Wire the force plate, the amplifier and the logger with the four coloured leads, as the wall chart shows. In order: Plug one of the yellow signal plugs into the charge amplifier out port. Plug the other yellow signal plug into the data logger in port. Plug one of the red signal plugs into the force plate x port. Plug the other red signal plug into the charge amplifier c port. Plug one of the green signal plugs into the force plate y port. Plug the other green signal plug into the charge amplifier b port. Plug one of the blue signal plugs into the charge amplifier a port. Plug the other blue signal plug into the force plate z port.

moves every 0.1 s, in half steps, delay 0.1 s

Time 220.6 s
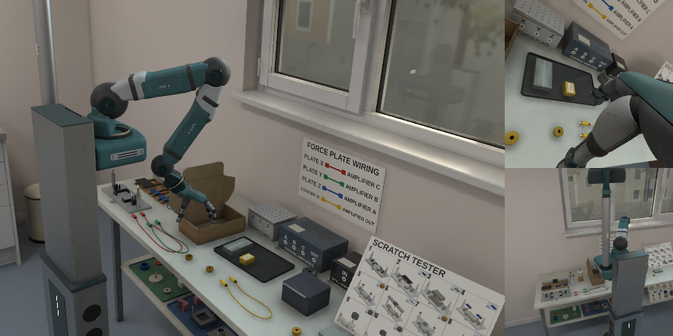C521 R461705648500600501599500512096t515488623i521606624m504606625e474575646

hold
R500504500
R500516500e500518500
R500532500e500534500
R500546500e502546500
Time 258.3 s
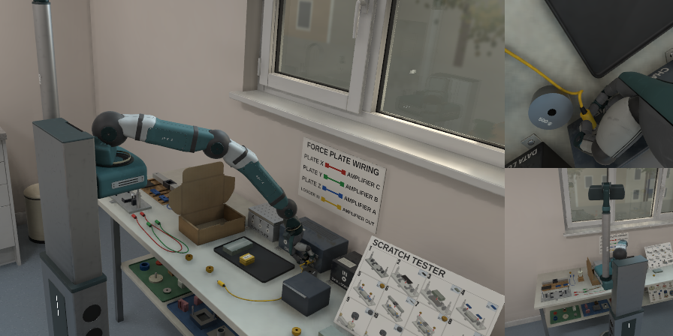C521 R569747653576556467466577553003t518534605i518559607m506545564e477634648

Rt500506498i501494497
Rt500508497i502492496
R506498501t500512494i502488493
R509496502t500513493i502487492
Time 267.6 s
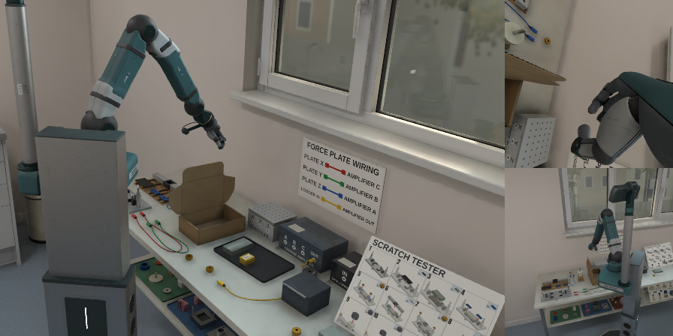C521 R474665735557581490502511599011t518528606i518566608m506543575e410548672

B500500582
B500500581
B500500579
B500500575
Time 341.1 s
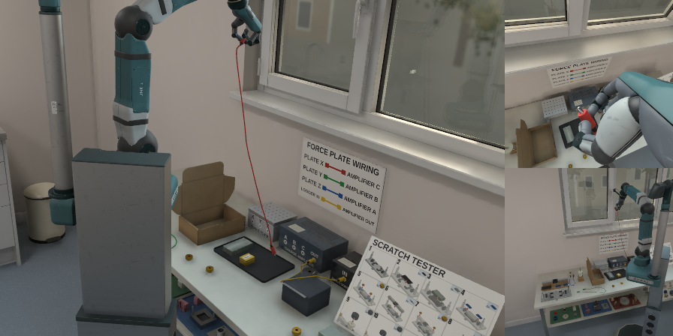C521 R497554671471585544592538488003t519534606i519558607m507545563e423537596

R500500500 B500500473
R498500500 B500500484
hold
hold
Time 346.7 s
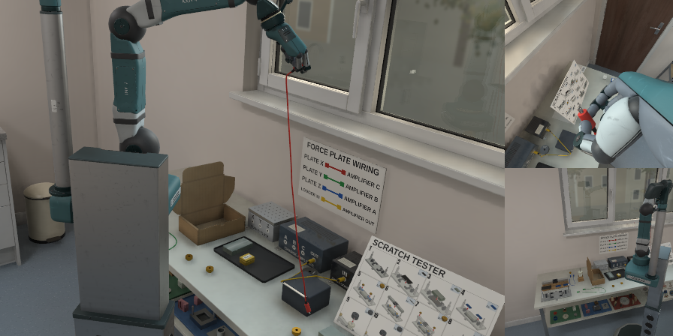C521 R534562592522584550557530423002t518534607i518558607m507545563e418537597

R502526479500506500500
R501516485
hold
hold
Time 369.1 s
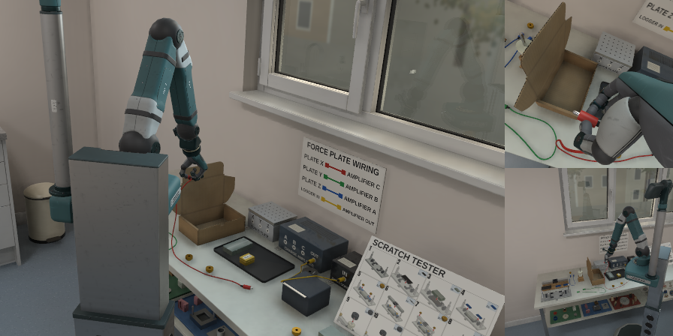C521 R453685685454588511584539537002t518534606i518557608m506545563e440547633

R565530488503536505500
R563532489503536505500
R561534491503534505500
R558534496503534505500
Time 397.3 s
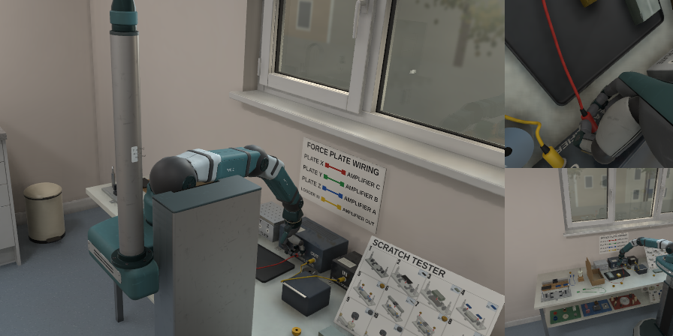C521 R558748664558578477444558559002t519535606i519558607m506545563e506633607

R509498504
R511496504
R513496505t500513494
R514496507
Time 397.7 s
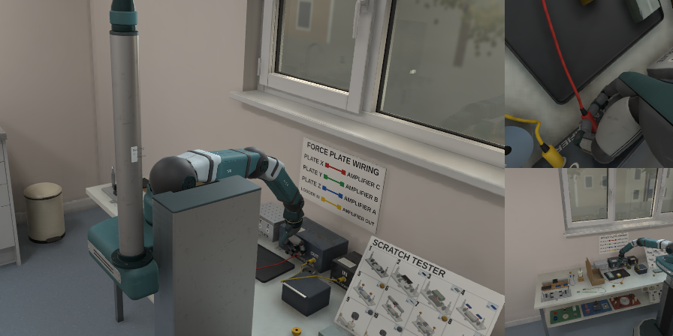C521 R559748664557578476445558559001t519536606i518559607m506545563e507634606

R514494507502502500500
R512496508
hold
R509496506
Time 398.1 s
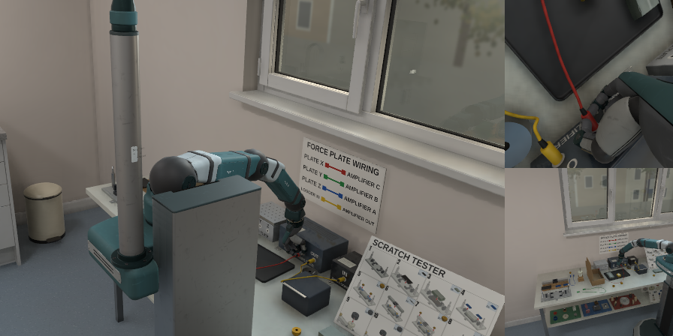C521 R560748665557578476445558560001t519536606i519559607m506545563e507636606

R510498508
hold
R508498507
hold
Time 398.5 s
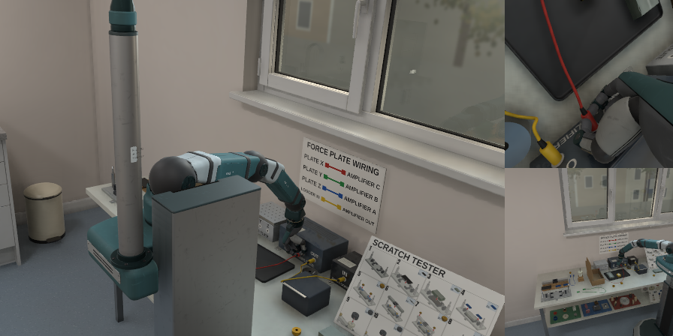C521 R560748665557578476445558560001t520536606i519559607m506545563e506637606

R507498505
hold
hold
R505498503
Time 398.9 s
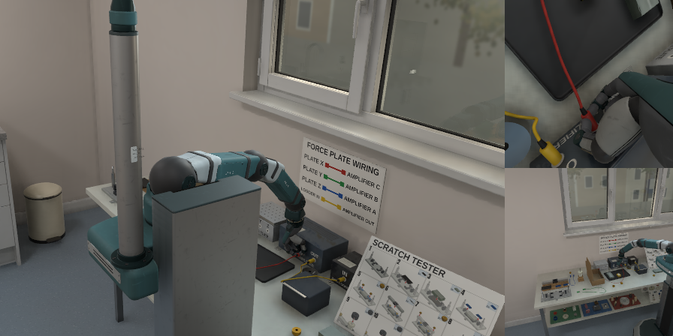C521 R560748665557578476445558560001t520536606i519559607m506545563e506636606

R500498502
R498498500
R498498498
R496500499t500512494i503486491
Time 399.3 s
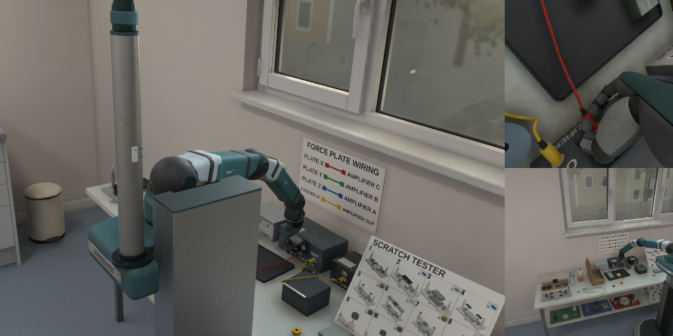C521 R560748665557578477445558560001t519536606i518559608m506545563e507634606

Rt500510495i503487492
R498500498500498500500t500508496i503489493
Rt500510495i503487492
Rt500512494i502486491
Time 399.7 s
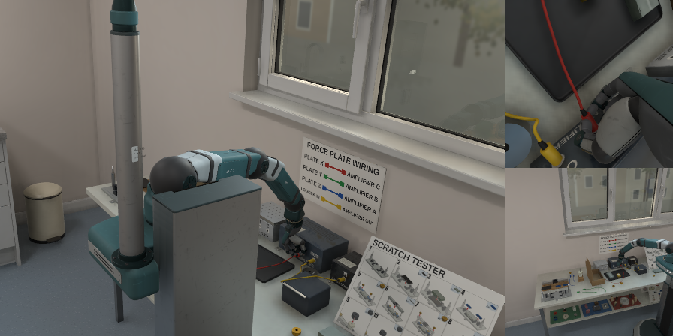C521 R560748665558578477445558560001t518535607i520558607m506545563e507634606

R498500498
Rt501510495i501489493
R498500502500500500500t500504499i499496498
R501502504t500499500i498501500
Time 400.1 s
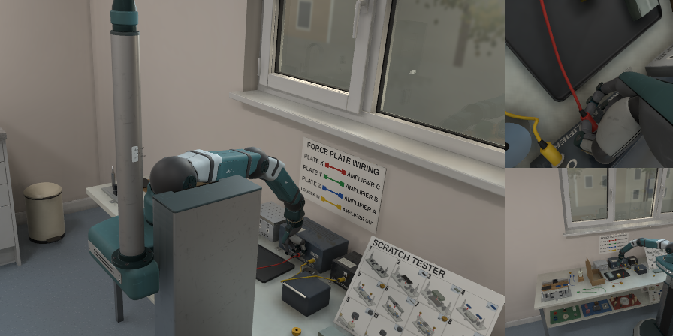C521 R560748665558578477445558560002t519534607i522557607m506545563e506634606

Rt499497500i498504500
R502500502t499496500i499505500
hold
Rt500499500m500500501
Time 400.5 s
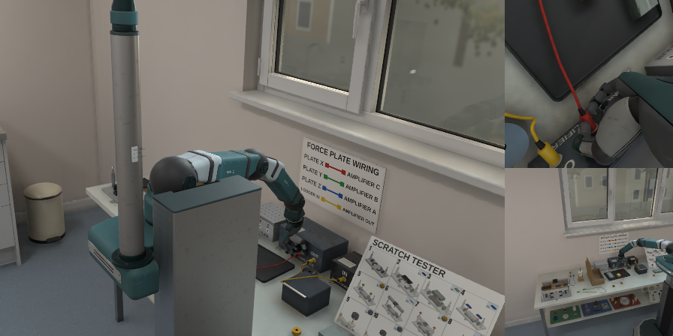C521 R560748665558578477445558560008t518530607i520562608m506545563e506635606

Ri499501500m500499505
Rm500498507
R498500500t499498499i498502500m500499507
R492492502m500500506
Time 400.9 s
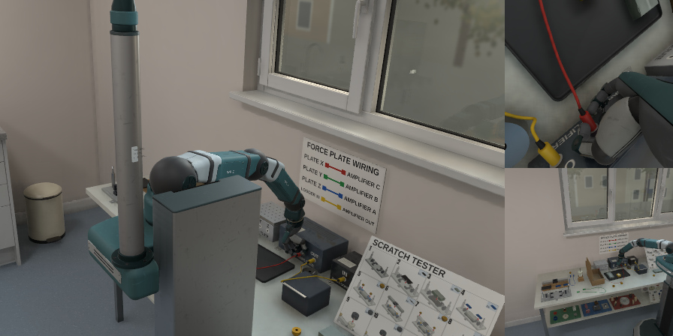C521 R560748665558578477445558560009t518530607i519564608m506543570e506635606

R484480501500498500500i499502500
R480466500500496500500
R478456501500496500500m500500501
R478444501
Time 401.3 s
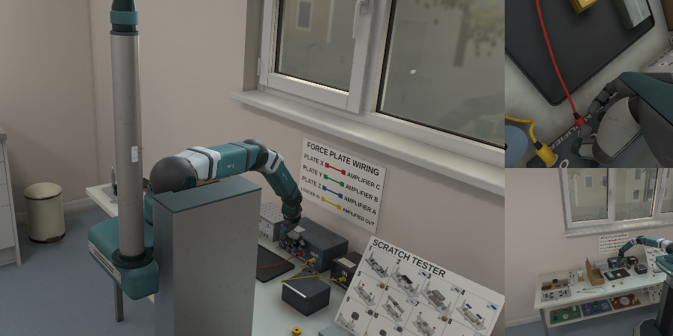C521 R556741666558578479444558559011t517528606i518566608m506543573e506624608

R475434497502504500500
R457432491506512501500
R437434485509516502500
R425436483511518502500
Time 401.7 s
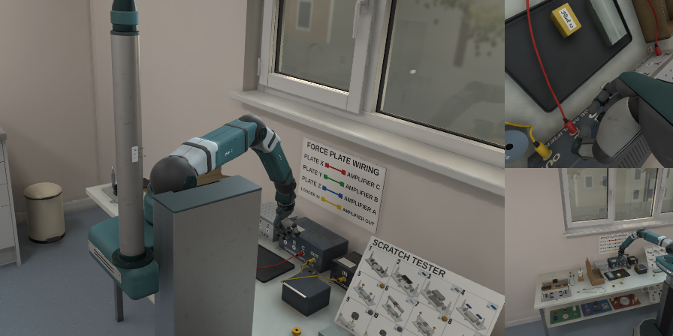C521 R546726664557579478448555565011t517528606i518566608m506543574e502603608

R421440482513520501500
R418444481515520503500
R418446479513520505500
R416446479513520505500
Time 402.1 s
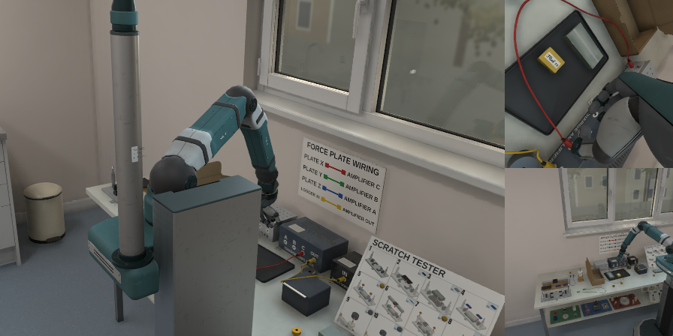C521 R529714659552583479458546578011t517528606i518566608m506543574e492583605

R416446481514518507500
R416446481514516507500
R416446481516516507500
R416446479514516509500
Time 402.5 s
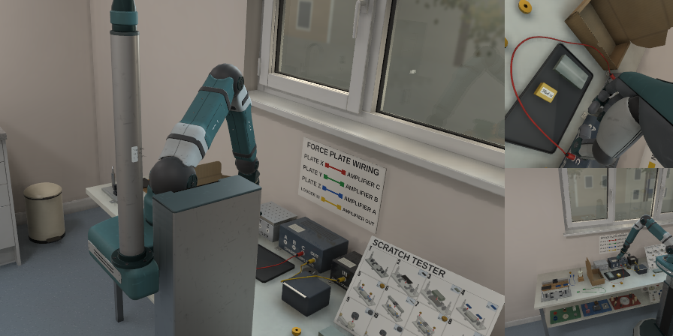C521 R510702655546587483467534588011t517528606i518566608m506543574e482568599

R416446479515516511500
R416446479515514511500
R416446479515512511500
R416446479515512513500
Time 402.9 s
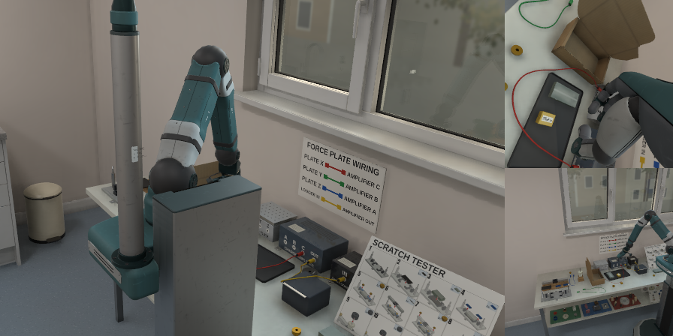C521 R491690651537592490474521594011t517528606i518566608m506543574e472556590

R416448481514512516500
R421452482512510516500
R429456482511508514500
R442464486509506512500
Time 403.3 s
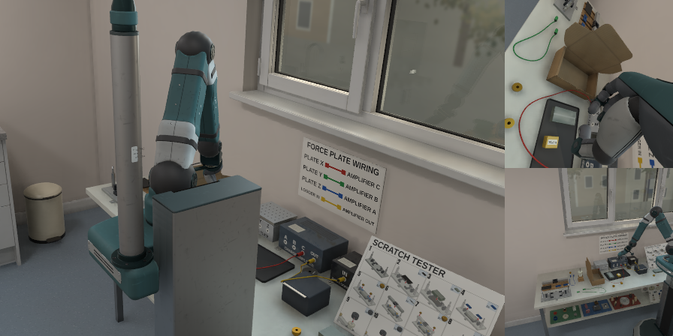C521 R474679646526596497480509598011t517528606i518566608m506543574e463547579

R457474491506504509500
R475486497
R490496500500500502500
hold
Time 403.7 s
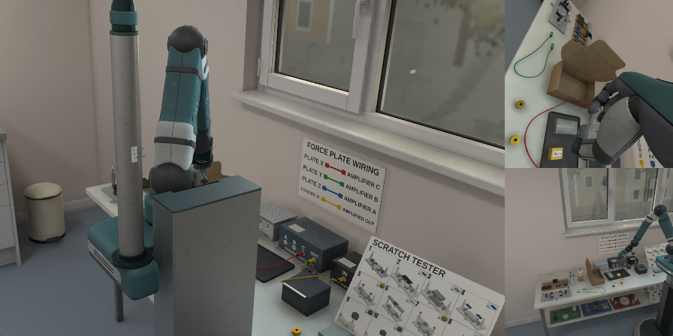C521 R468675645522598499482505598011t517528606i518566608m506543574e461545575

hold
R500500500
B505500500
B513500500
B522500499
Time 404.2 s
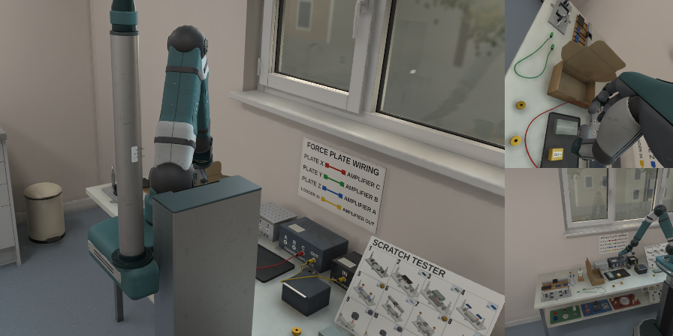C521 R468675646522598499482505598011t517528606i518566608m506543574e459545577

B531500499
B540500499
B548500499
B554500499
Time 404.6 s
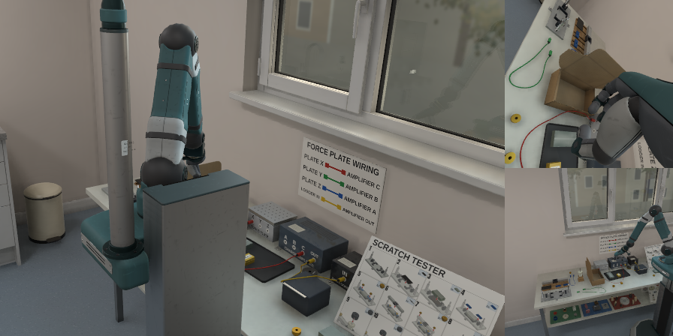C521 R458675658522598499482505598011t517528606i518566608m506543574e449545590

B559500499
B563500498
B566500498
B568500498
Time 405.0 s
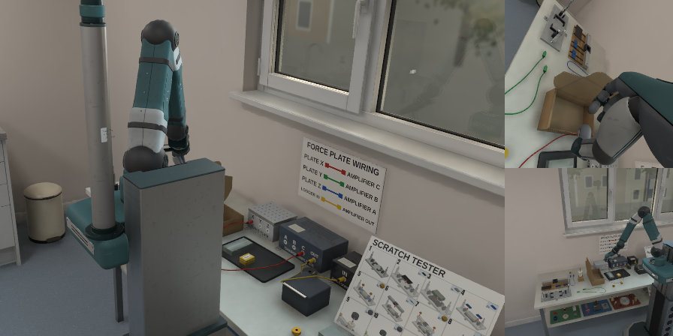C521 R442675679522598499482505598011t517528606i518566608m506543574e432545611

B569500498
B567500498
B564500498
B562500498
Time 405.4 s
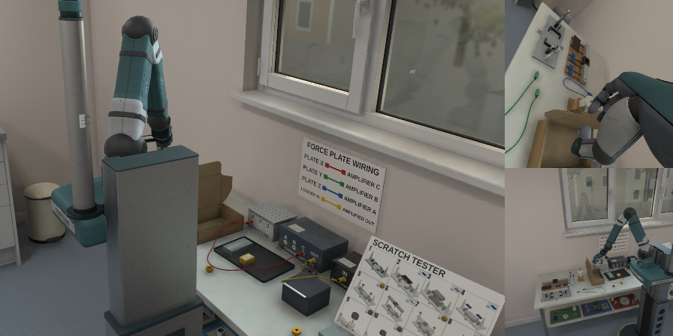C521 R424675703522598499483505598011t517528606i518566608m506543574e414545635

B557500499
B551500499
B543500499
B535500499
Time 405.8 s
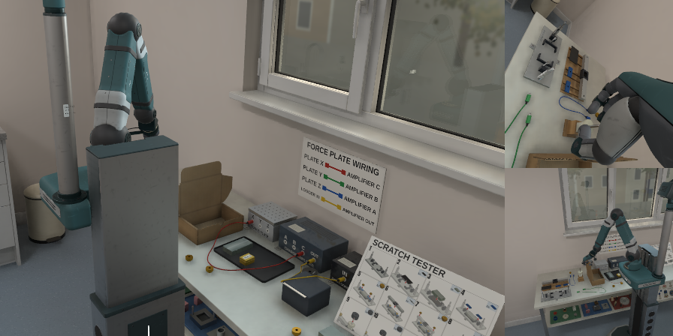C521 R410675722522597499483505598011t517528606i518566608m506543574e400545653

B527500499
B518500500
B509500500
B502500496
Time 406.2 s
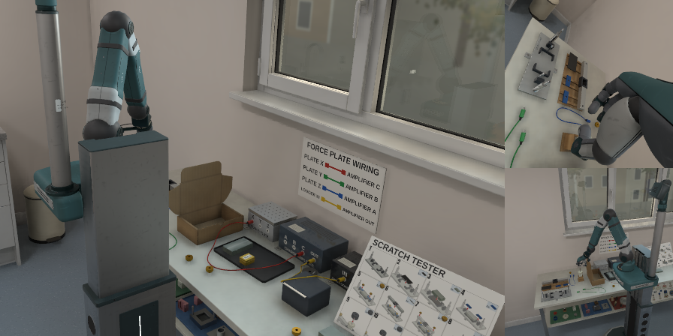C521 R404675730522597498483505598011t517528606i518566608m506543574e395545660

B499500485
B499500471
R500500502 B500500458
B500500447
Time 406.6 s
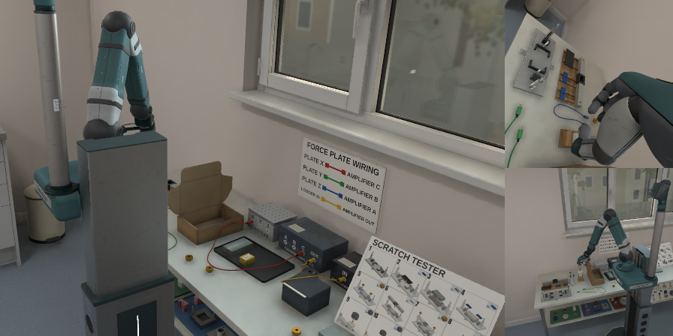C521 R411675729522598497489505599011t517528606i518566608m506543574e399545660

B500500438
B500500431
R502500500 B500500428
B500500427
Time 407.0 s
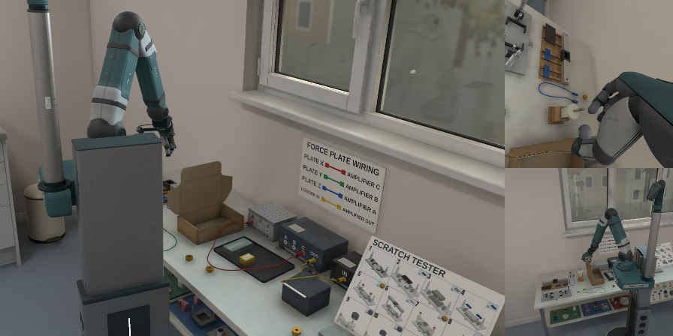C521 R434675725521598493509505599011t517528606i518566608m506543574e409545659

B500500429
B500500434
B500500440
B500500449
